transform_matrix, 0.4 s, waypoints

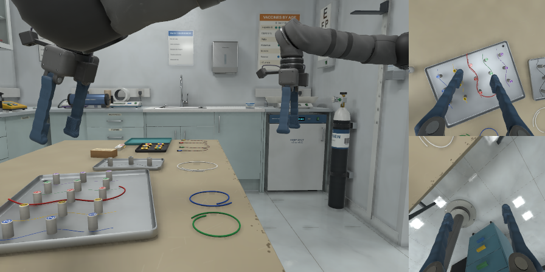R 545 -157 930, 0 0 -100, 39 -92 0, 124. L 671 428 950, 28 19 -94, 58 -81 1, 70. Camera 36 561 1022, 77 -62 -14, -62 -78 0
right matrix: 0.921 0.390 0.000 0.545 0.390 -0.921 0.000 -0.157 0.000 0.000 -1.000 0.930; gripper: 0.124
left matrix: 0.767 0.580 0.275 0.671 0.548 -0.815 0.188 0.428 0.334 0.007 -0.943 0.950; gripper: 0.070

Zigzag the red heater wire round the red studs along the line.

left matrix: 0.788 0.581 0.204 0.659 0.562 -0.814 0.147 0.407 0.252 -0.001 -0.968 0.966
